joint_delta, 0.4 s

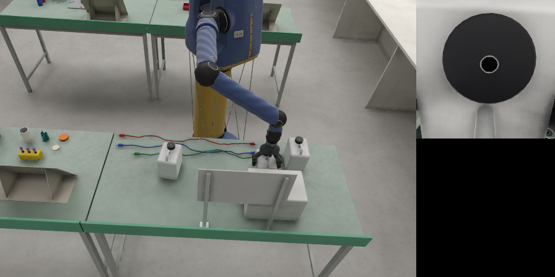R joints 97 40 -122 89 -62 5 88, 824 -329 117, 0 0 -100, 62 79 0, 110, tips 0 -67 177, 15 65 178, -15 66 178. Torso joints 932. Base. Camera 1557 -1356 1577, -54 43 -73, 58 81 5

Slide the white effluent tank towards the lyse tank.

R487452515454493512508485t500524500i500482501m500482501
